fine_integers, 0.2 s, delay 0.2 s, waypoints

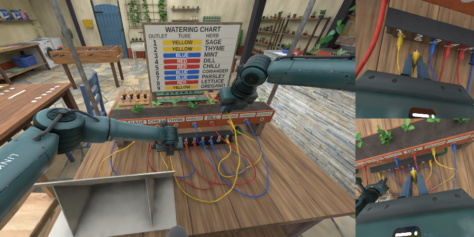R 582 -191 290, 48 5 -87, 11 -99 0, 13. L 586 40 57, 48 5 -88, 10 -99 -1, 13. Base. Head 0 35. Camera 117 0 579, 82 0 -58, 0 -100 0
58154,-19138,28988,-30118,-1720,-7839,1325,58648,4013,5714,-30086,-1521,-7740,1326,0,0,0,-18,6177

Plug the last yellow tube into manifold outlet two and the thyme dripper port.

58142,-19107,29050,-30114,-1723,-7839,25,60011,4230,3192,-30097,-1416,-7724,26,1,2,1,-181,6123
